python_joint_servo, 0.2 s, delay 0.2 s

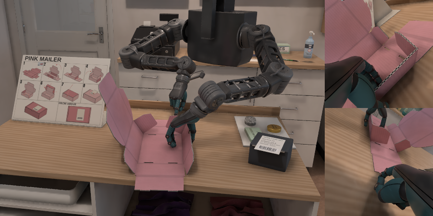R joints 67 21 -92 121 32 -91 88, 388 48 12, -5 -1 -100, 98 19 -5, 0, tips 32 78 94, 29 110 121, 5 41 64, -10 38 59. L joints 61 41 -57 65 92 -67 -51, 652 263 19, -1 2 -100, -44 90 3, 42, tips 15 -19 125, 21 -79 126, 4 -74 126, -12 -75 122. Torso joints 322. Base. Camera 1523 909 547, -72 -61 -34, -65 76 0
right.servo_j([1.167, 0.364, -1.605, 2.104, 0.564, -1.594, 1.531])
right.gripper.move(0.000)
right.move_thumb(0.032, 0.078, 0.094)
right.move_index(0.029, 0.110, 0.121)
right.move_middle(0.005, 0.041, 0.064)
right.move_ring(-0.010, 0.038, 0.059)
left.servo_j([1.058, 0.709, -1.000, 1.136, 1.603, -1.177, -0.893])
left.gripper.move(0.042)
left.move_thumb(0.015, -0.019, 0.125)
left.move_index(0.021, -0.079, 0.126)
left.move_middle(0.004, -0.074, 0.126)
left.move_ring(-0.012, -0.075, 0.122)
torso.move(0.322)
base.move(0.000, 0.000, 0.000)

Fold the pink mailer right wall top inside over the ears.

right.servo_j([1.165, 0.358, -1.606, 2.089, 0.562, -1.587, 1.527])
right.move_index(0.028, 0.110, 0.121)
right.move_middle(0.005, 0.040, 0.065)
left.servo_j([1.057, 0.710, -1.003, 1.137, 1.600, -1.178, -0.892])
left.gripper.move(0.039)
left.move_index(0.021, -0.073, 0.125)
left.move_middle(0.005, -0.075, 0.125)
left.move_ring(-0.012, -0.075, 0.121)
base.move(0.000, 0.000, 0.001)
